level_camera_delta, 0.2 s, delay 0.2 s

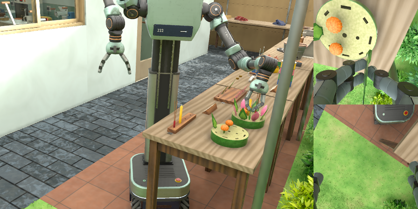R -184 441 1535, 0 100 0, 99 0 10, 126, tips 0 -75 146, 12 74 147, -12 74 147. L 511 571 1452, -25 94 -23, 90 13 -42, 0, tips 0 9 146, 12 -6 147, -12 -7 146. Base. Camera 763, 2 37 93, 100 -6 0

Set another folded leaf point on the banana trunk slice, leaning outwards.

R500500500500500500500 L498554485516512517500t500494498i500505498m500505498 B500500500
